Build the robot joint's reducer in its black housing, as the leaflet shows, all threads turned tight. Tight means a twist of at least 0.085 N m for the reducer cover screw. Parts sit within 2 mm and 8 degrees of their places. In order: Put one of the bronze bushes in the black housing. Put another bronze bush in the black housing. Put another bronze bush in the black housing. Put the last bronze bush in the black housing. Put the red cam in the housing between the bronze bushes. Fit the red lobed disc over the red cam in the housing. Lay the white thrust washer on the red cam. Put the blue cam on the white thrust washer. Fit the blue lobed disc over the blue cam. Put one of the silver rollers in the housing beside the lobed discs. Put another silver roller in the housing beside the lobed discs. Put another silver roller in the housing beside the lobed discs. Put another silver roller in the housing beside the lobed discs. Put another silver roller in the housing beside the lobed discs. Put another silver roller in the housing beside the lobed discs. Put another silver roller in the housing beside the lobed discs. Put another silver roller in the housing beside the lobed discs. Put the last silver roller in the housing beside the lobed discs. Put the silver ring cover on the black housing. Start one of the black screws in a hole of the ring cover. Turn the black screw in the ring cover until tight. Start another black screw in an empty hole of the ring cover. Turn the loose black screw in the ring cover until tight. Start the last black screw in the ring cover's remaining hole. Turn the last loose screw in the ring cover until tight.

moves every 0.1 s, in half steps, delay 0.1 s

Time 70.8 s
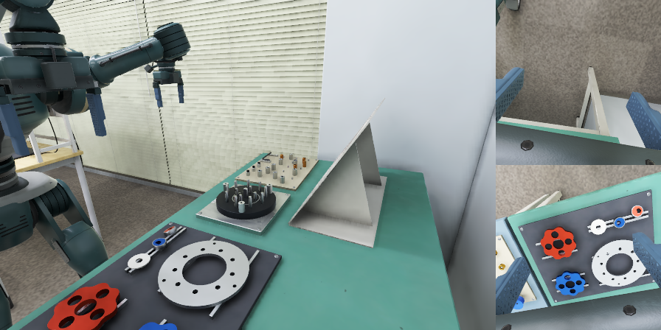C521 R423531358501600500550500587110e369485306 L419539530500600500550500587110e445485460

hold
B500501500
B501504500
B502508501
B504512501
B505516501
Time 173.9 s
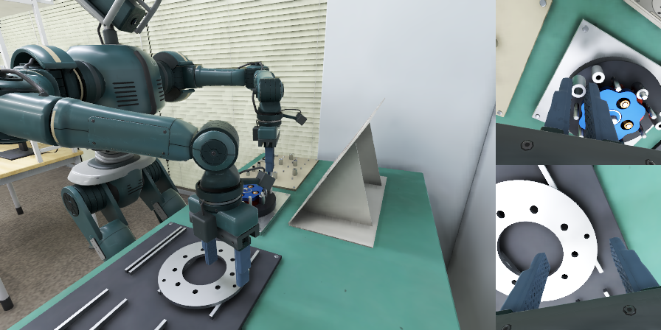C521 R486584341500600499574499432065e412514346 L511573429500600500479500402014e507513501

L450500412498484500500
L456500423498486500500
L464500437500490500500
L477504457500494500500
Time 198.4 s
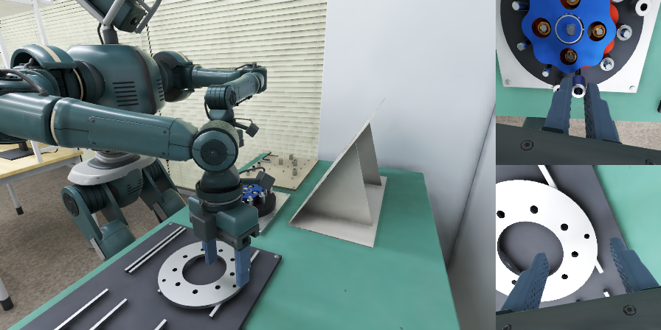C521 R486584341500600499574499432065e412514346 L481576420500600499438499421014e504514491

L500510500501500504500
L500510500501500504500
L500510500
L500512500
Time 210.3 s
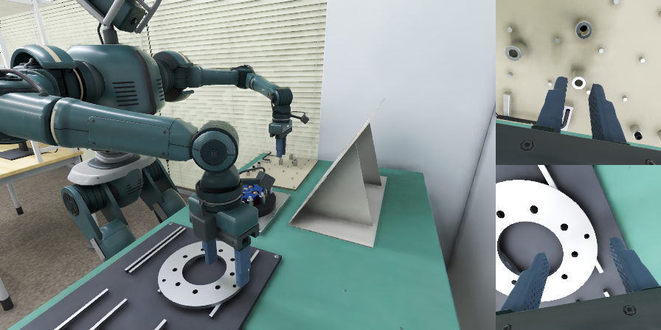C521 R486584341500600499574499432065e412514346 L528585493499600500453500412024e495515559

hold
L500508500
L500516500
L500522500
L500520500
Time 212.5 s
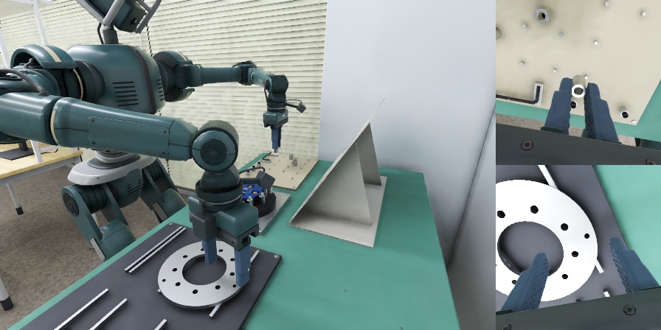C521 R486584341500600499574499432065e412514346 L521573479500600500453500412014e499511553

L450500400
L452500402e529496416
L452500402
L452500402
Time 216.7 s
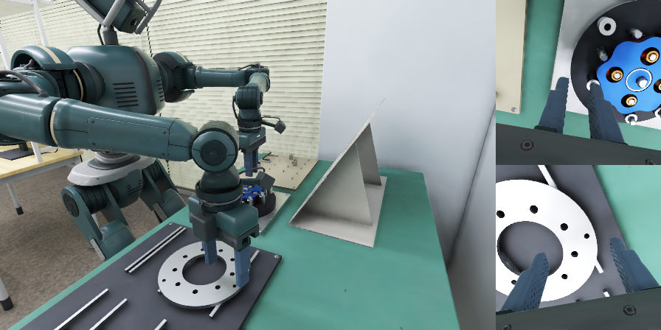C521 R486584341500600499574499432065e412515345 L498578433500600502453502412021e508515506

L568498589e500488593
L569500591498500500500
L568500589498500500503
L568500589
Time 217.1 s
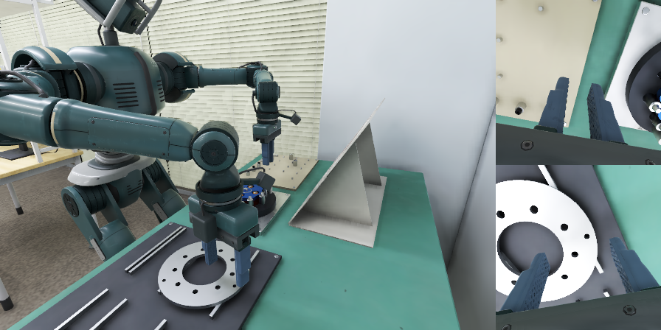C521 R486584341500600499574499432065e412515345 L514576453500600501453501412021e508512524

L568502589
L569500591500500502500
L569500591
L567502591
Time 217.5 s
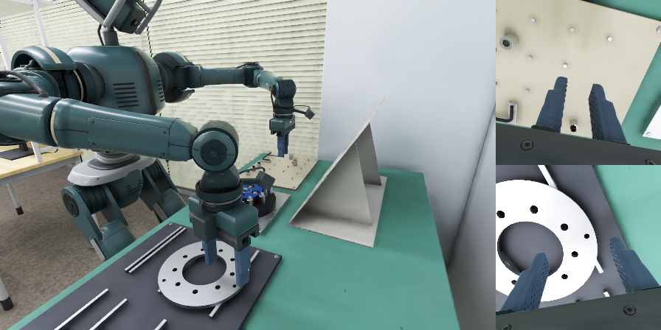C521 R486584341500600499574499432065e412515345 L528576472499600500453500412024e504513540

L561514580e483496540
L548530563
L532540540
L515540521
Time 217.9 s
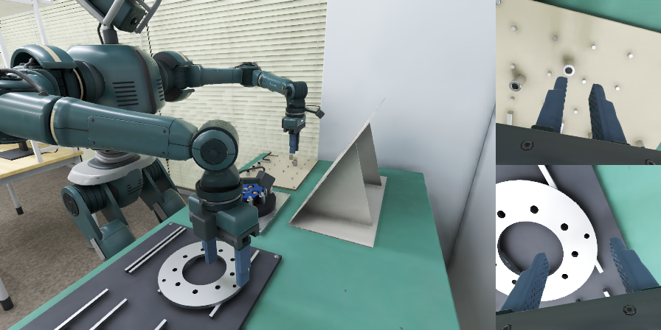C521 R486584341500600499574499432065e412514346 L540580487499600500453500412024e501513549

L505526505
hold
hold
L498500500
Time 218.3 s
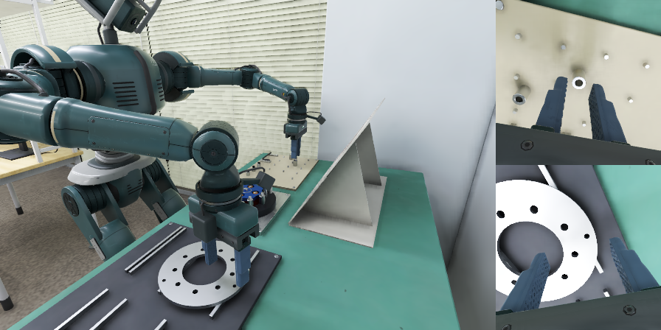C521 R486584341500600499574499432065e412514346 L541585488499600500453500412024e500515549

hold
L500504500498500500500
L500514500
L500520500
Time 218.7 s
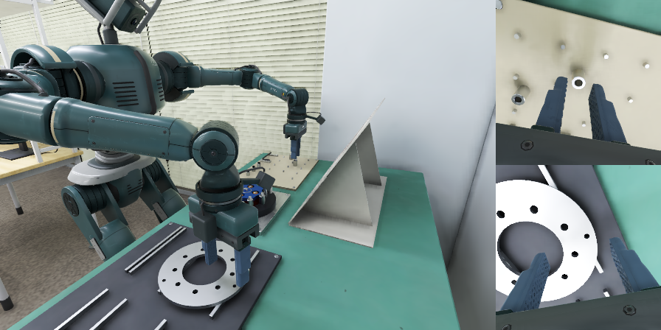C521 R486584341500600499574499432065e412514346 L541585488499600499453499412024e500515549

L500520500
L500514498
L500510500
L500504500
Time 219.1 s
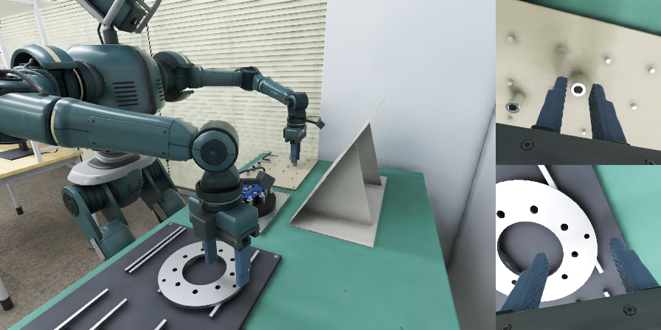C521 R486584341500600499574499432065e412514346 L541589488499600499453499412024e500516549

hold
L500500500500500500483
hold
hold
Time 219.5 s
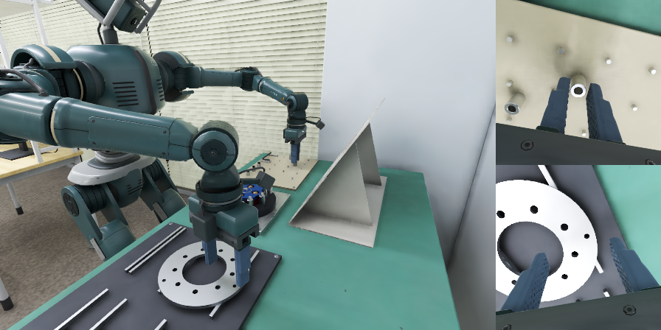C521 R486584341500600499574499432065e412514346 L541590488499600499453499412016e500517549

hold
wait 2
L500478500
L498454498
L493428484
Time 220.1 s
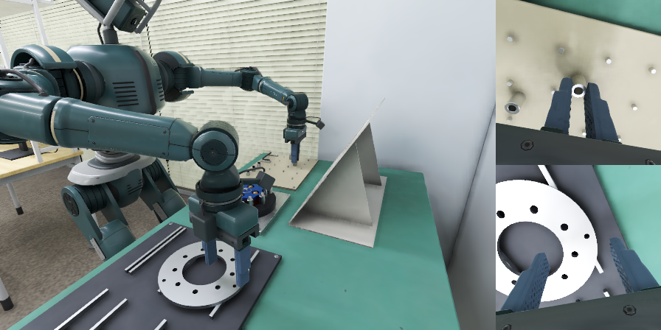C521 R486584341500600499574499432065e412514346 L541588488499600499453499412014e500516549

L481422468
L466440439
L452472417
L445494405e525494439
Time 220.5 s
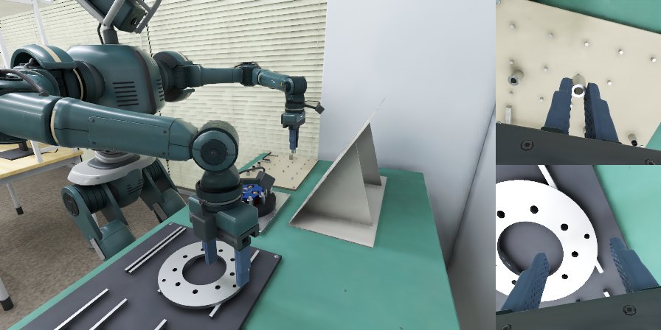C521 R486584341500600499574499432065e412514346 L537574481500600499453499412014e501512547

L444500403e524492431
L444500403e521496426
L444500401
L444500403
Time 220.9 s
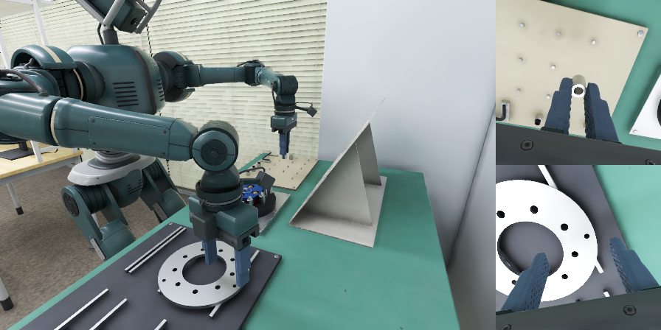C521 R486584341500600499574499432065e412514346 L527573464499600500453500412014e506511534

L444500403
L444500403
L445500405
L452500417
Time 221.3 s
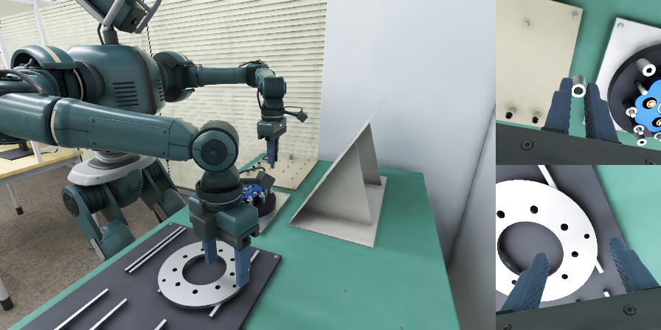C521 R486584341500600499574499432065e412514346 L513573441499600500453500412014e508512516

L460500428
L472504450
L483510471
L492508488
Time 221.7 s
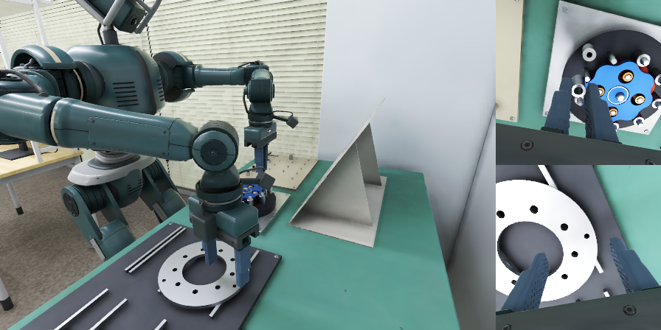C521 R486584341500600499574499432065e412514346 L505573427499600500453500412014e507512501

hold
L500500500
hold
hold
L500504500
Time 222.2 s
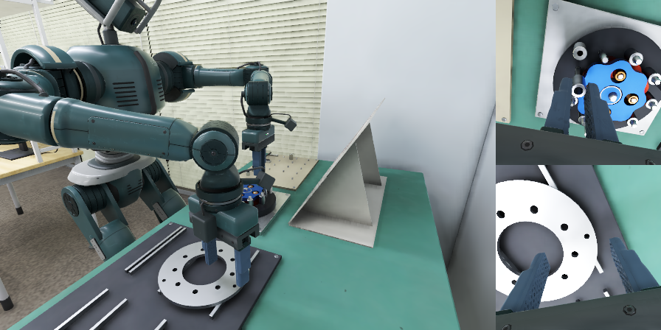C521 R486584341500600499574499432065e412514346 L504575425499600499453499412014e507513500

L500508500
L500510500
L500510500500500498500
L500510500503500496500
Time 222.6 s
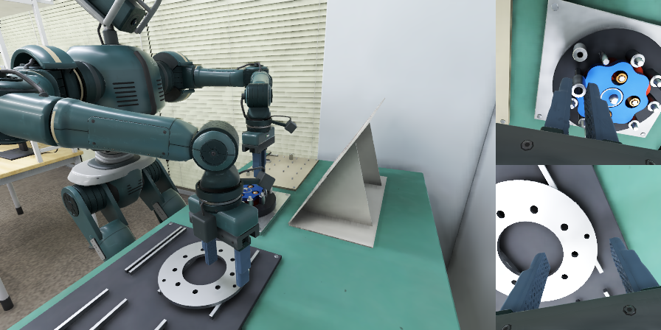C521 R486584341500600499574499432065e412514346 L504576425499600500453499412014e506514500

L500510500503500496500
L502510500
L502510502500500498500
L500512500
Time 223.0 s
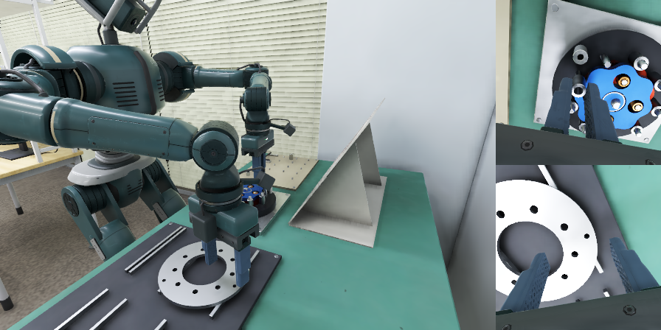C521 R486584341500600499574499432065e412514346 L504578425501600501453501412014e506514499

L500512500
L502512500
L502512500
L502512500
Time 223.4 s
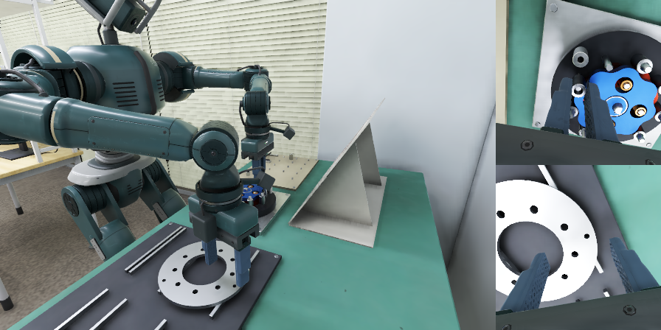C521 R486584341500600499574499432065e412514346 L504581425501600501453502412014e506515499

L500512500
hold
hold
hold
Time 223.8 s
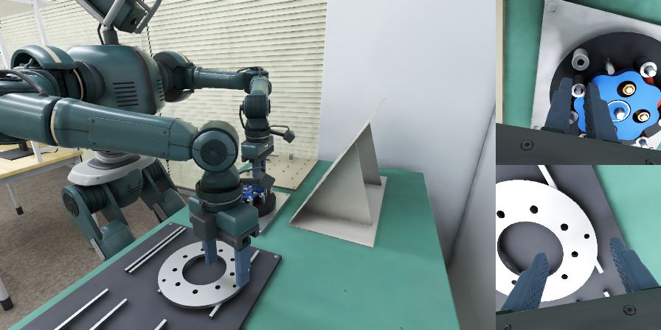C521 R486584341500600499574499432065e412514346 L504583425502600501453502412014e506517498

L502500500500500500510
L502500500500500500507
L500500500
hold
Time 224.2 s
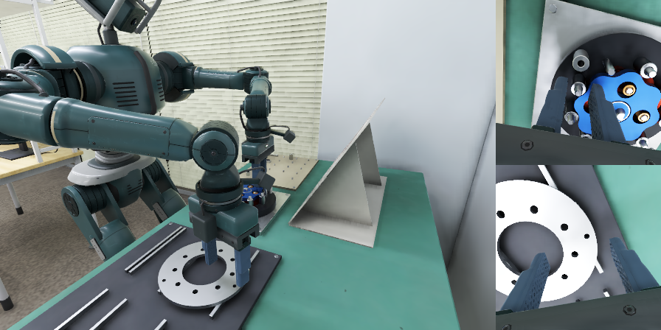C521 R486584341500600499574499432065e412514346 L504583425502600501453502412024e506517498

L500494500
L500482500
L507472517
L520470548500504500500
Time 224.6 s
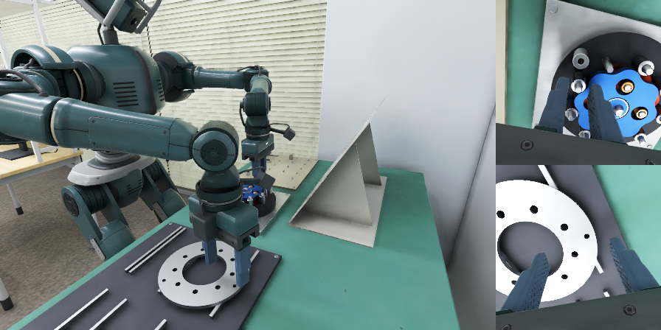C521 R486584341500600499574499432065e412514346 L504580425502600501453502412021e506516498

L535476579500508502500
L544488599500512502500
L545498605500512502500e503488602
L546502607500514500500
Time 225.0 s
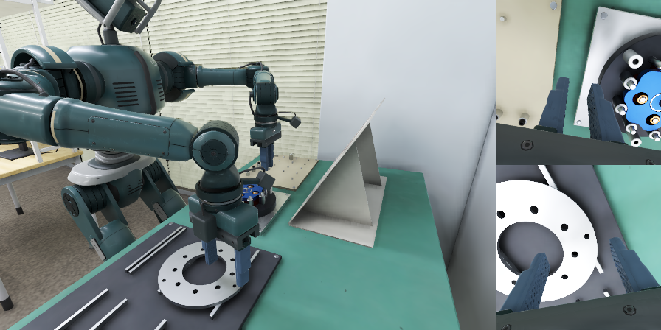C521 R486584341500600499574499432065e412514346 L511576442501600500447501415021e508513513

L546500607500514500500
L546498607502514502500
L547500606502514502500
L548500608500516502500
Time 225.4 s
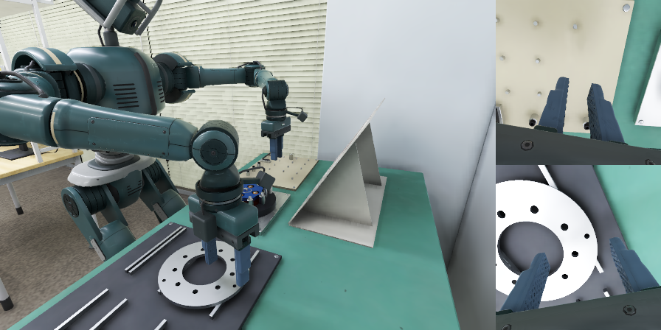C521 R486584341500600499574499432065e412515345 L520576461501600500440501420021e506512535

L546502607500516502503
L546500607500514500500e465494573
L547500606502514500500e464492567
L547500606500514500500e466494557
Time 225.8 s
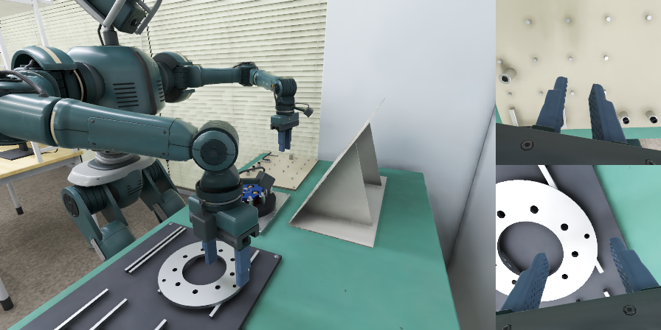C521 R486584341500600499574499432065e412515345 L531576486500600499431500428024e499512552

L542514599500512502500
L535528579
L522540550502504500500
L512538524
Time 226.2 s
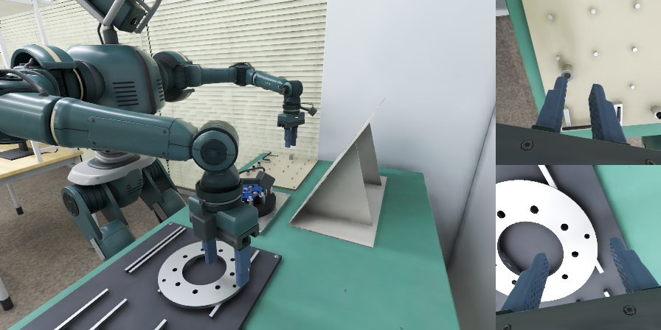C521 R486584341500600499574499432065e412514346 L539579503499600499426499433024e493512562

L505526507
L500512502
hold
hold
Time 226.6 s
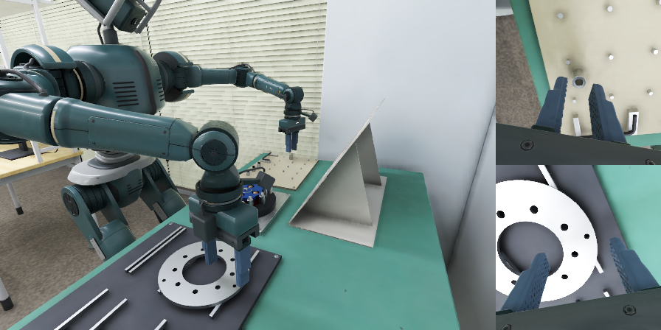C521 R486584341500600499574499432065e412514346 L540585507499600500425499433024e492513562

hold
L500510498
L500518498
L500522498
L500520500
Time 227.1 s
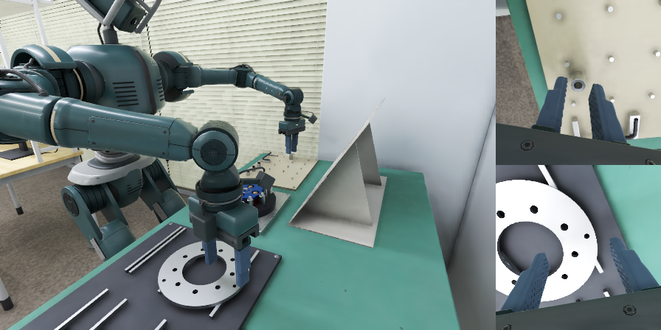C521 R486584341500600499574499432065e412514346 L540587507499600500425499433024e493514562

L500514500
hold
hold
L500500500500500500483
hold
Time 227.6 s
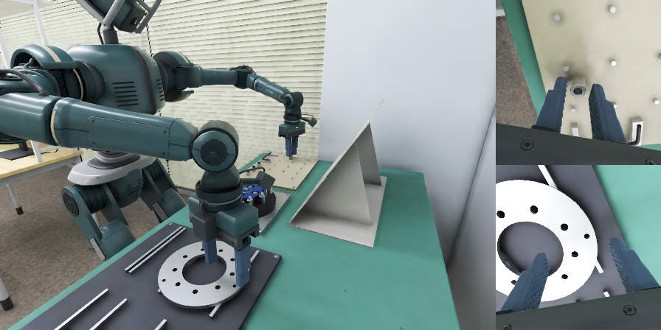C521 R486584341500600499574499432065e412514346 L540590506499600500425499433024e493515561

hold
hold
hold
hold
L500478500
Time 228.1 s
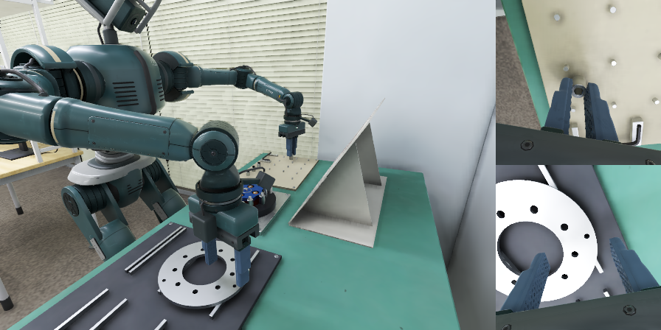C521 R486584341500600499574499432065e412514346 L540590506499600500425499433014e493515561

L498454498
L495428485
L488420465500502500500
L479442435500506500500
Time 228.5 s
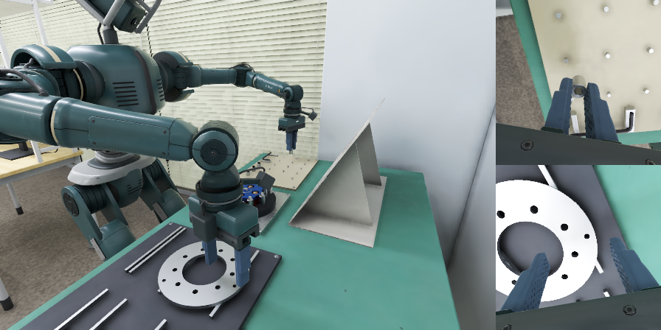C521 R486584341500600499574499432065e412514346 L540581505500600500425500433014e492513562

L469474409500510500500e532490457
L463494396500514500500e537494441
L462498394500516500500e538496435
L461500396500516500500e534498431
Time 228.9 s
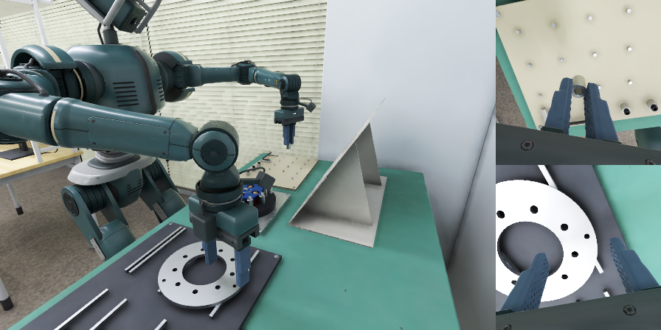C521 R486584341500600499574499432065e412514346 L534573489500600500421500439014e498511554

L462502394498516500500e533500425
L464502394498516500500e530500420
L464500394500516502500
L464500394500514500500
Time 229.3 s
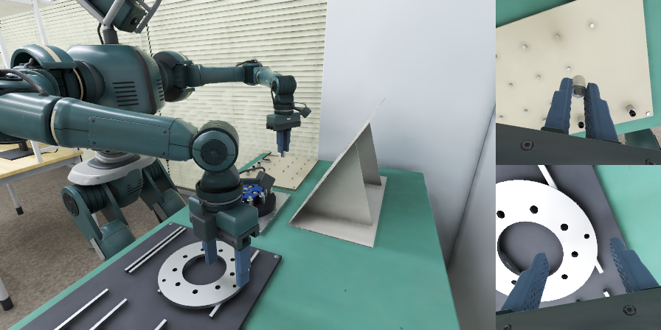C521 R486584341500600499574499432065e412514346 L526573467500600500414500448014e505510538

L461500396498514500500
L461500396498516500500
L463498396498516500500
L462500394500516500500
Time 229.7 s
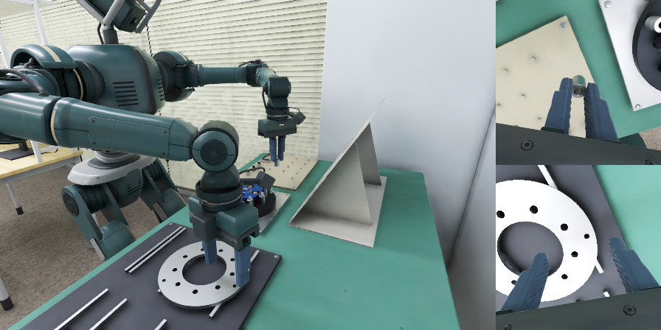C521 R486584341500600499574499432065e412514346 L518573445499600500409499458014e508511519

L463500398500514500500
L467500407498514500500
L473500422498512500500
L481504446
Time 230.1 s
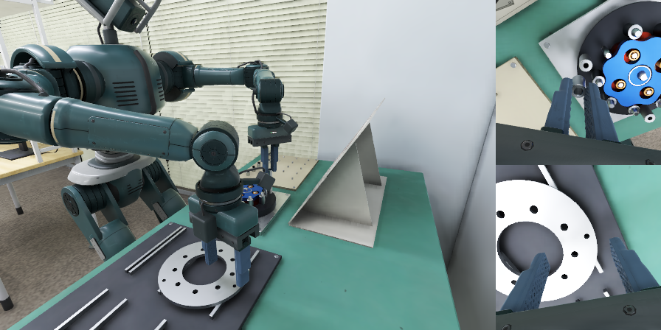C521 R486584341500600499574499432065e412514346 L510573424499600500405499468014e506512499

L487508469
L496508487
hold
hold
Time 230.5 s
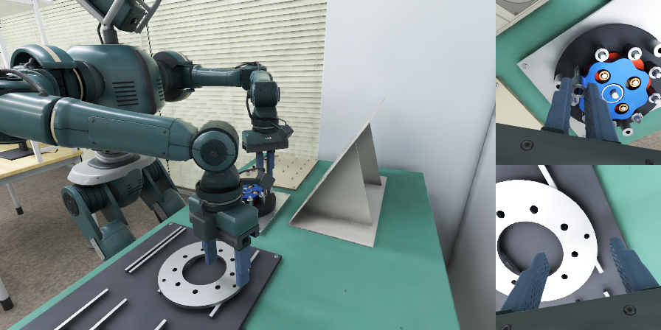C521 R486584341500600499574499432065e412514346 L507575416499600500404499471014e504513491

hold
L500502500
L500504500
L500508500
L500510500
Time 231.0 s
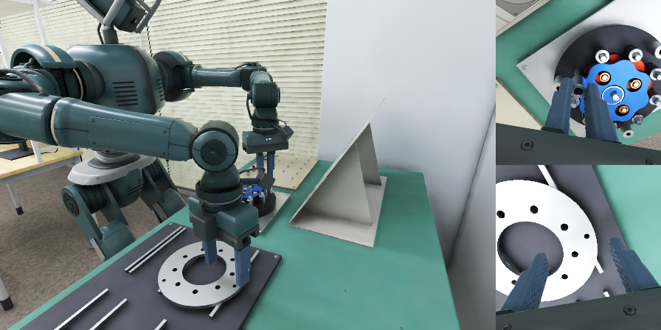C521 R486584341500600499574499432065e412514346 L507575416499600499404499470014e504513491

L500510500500502498500
L502510500501502494500
L500510500
L500510500
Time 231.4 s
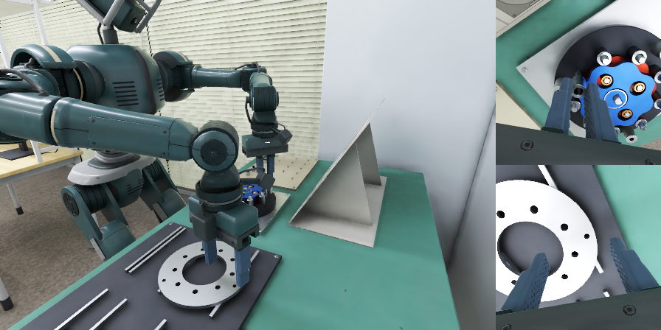C521 R486584341500600499574499432065e412514346 L507578416501600500404501471014e504514491

L502512500
L500512500
L500512500
L500512500
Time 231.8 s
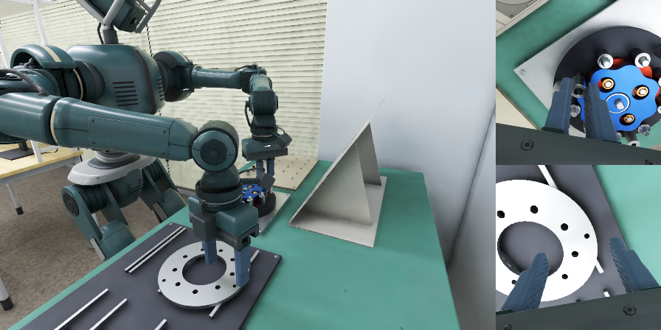C521 R486584341500600499574499432065e412514346 L507580416501600500404501471014e504515490

L500512500
L500512500
L500508500
hold
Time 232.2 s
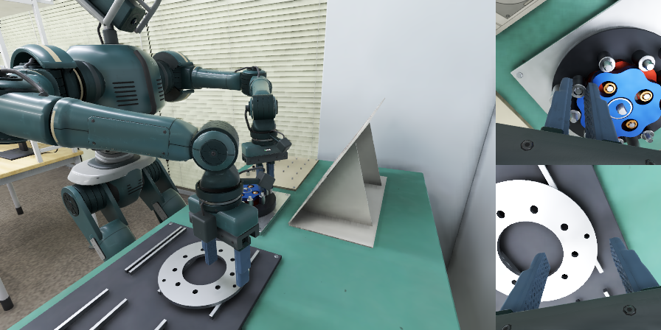C521 R486584341500600499574499432065e412514346 L507582416502600500404501471014e504516490

hold
R500522500500500500490 L500500500498500500510
R498542498500500502500 L502498500500500500507
R498544498 L500490500
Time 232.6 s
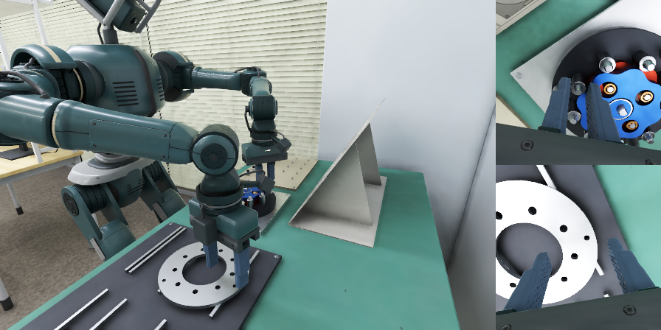C521 R486585341500600499574499432060e413515346 L507583416502600499404501471018e504517490

R500528500 L499478504500498500500
R500516500 L493470529498490500500
R500508500498500500477 L488470555500480500500e517476556
L487482563500470500500e516482562
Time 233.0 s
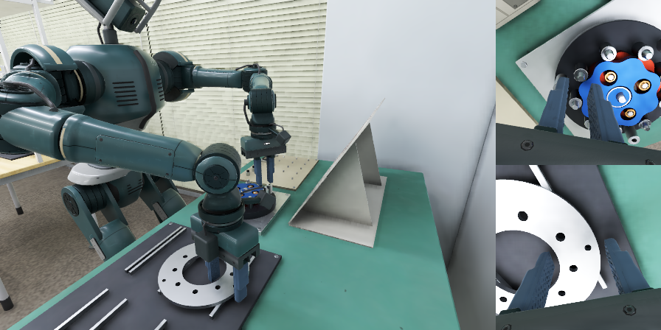C521 R486593340499600499574500432050e414518347 L507578420502600499406501467021e505515493

L486494556500464500500e511490553
L487502553500460502500
L489500551500460502500
L489500553502460502500
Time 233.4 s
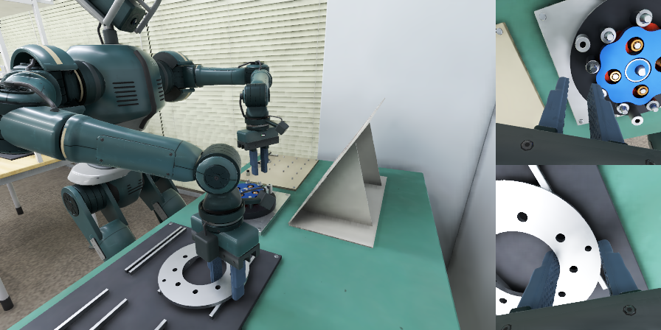C521 R486593340499600498574499432042e414518347 L504576430502600499415501447021e507512505

L489500553502460502500
L487502551500460500500
L487502551500460500500
L487500553500462502500
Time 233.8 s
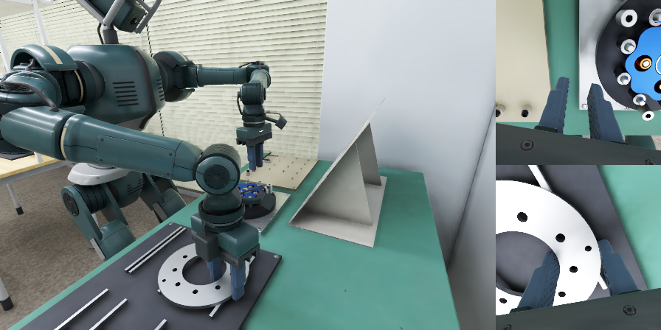C521 R486593340499600498574499432042e414518347 L501577442502600499437500422021e508512515

L489500553500462502500
L489500551500460502500
L487500553502460502500
L486502556502460500500
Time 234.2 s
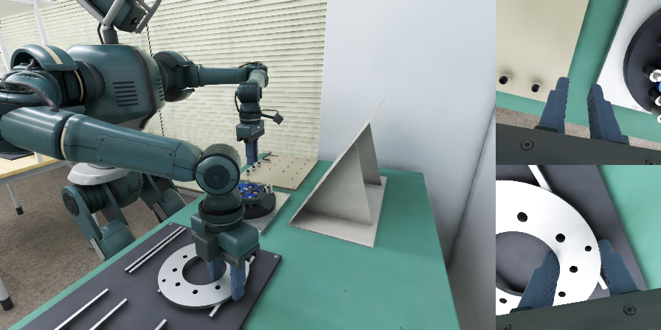C521 R486593340499600498574499432042e414518347 L499576453500600499462499408021e507512526

L485506560500462500500
L487522561500470502500
L489540553500480502500
L493542531e491508527
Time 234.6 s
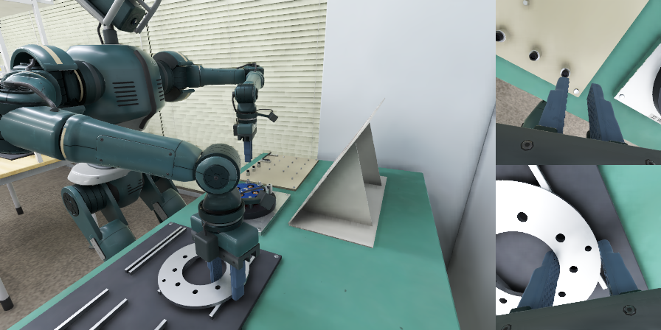C521 R486593340499600498574499432042e414518347 L496579466500600499485499401021e505513539

L496534511e497508504
L500518502
hold
hold
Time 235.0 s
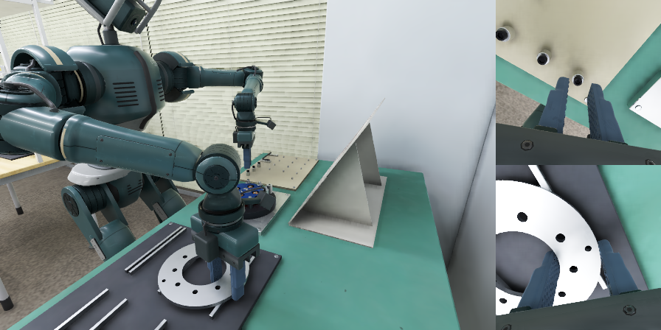C521 R486593340499600498574499432042e414518347 L495585468500600499487499401021e503516542

hold
R500476500
R501450504
R502424521502504498500
R503418543502510500500
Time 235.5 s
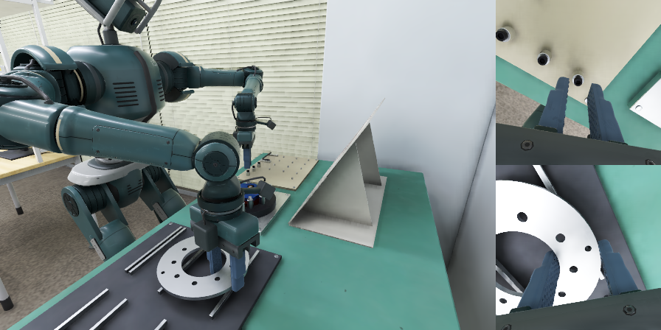C521 R486588340500600498574499432042e413516346 L495585468500600499487499401021e503516542

R503442563502522502500
R505474576502532502500
R505496578502536502500
R505498574500538500500
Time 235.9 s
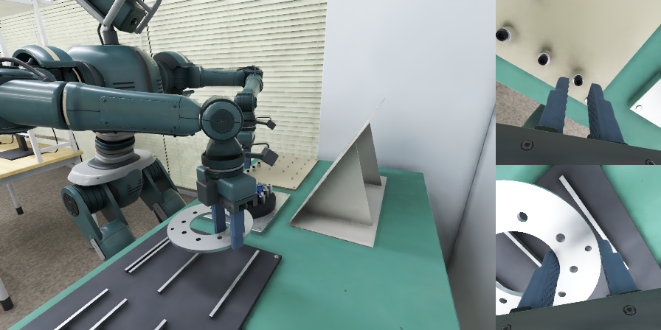C521 R487577352500600499563499422042e413511346 L495585468500600499487499401021e503516542

R506498572500538500500
R506500570502540500500
R506500570502540500500
R504500570502540500500e526494515
